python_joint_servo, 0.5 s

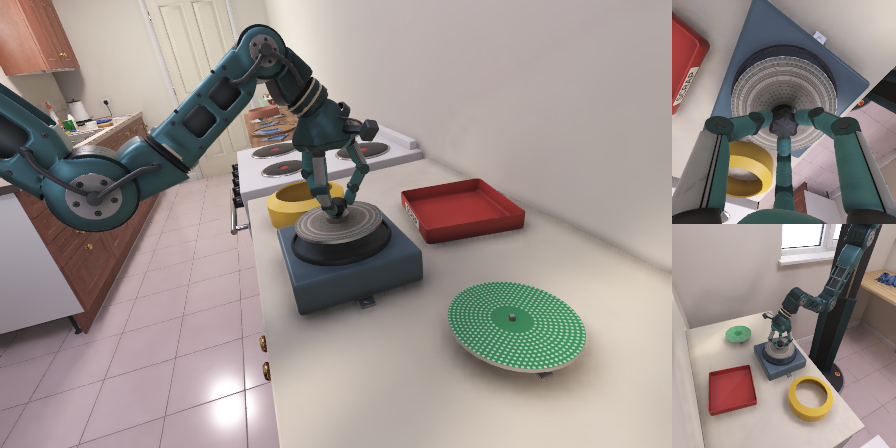R joints 28 25 98 -9 -83 -168, 496 -245 1032, 0 0 -100, -74 68 0, 30, tips 0 -24 152, 20 12 152, -20 11 152. Torso joints 813. Base. Camera 39 -554 1263, 74 51 -45, 50 -85 -15
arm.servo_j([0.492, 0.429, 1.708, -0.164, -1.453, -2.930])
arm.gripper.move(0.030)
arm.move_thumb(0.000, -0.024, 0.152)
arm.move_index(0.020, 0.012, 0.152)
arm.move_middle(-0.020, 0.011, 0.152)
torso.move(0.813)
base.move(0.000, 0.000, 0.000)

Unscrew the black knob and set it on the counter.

arm.servo_j([0.420, 0.488, 1.604, -0.513, -1.597, -2.415])
arm.gripper.move(0.039)
arm.move_thumb(0.000, -0.029, 0.152)
arm.move_index(0.025, 0.014, 0.152)
arm.move_middle(-0.024, 0.014, 0.152)
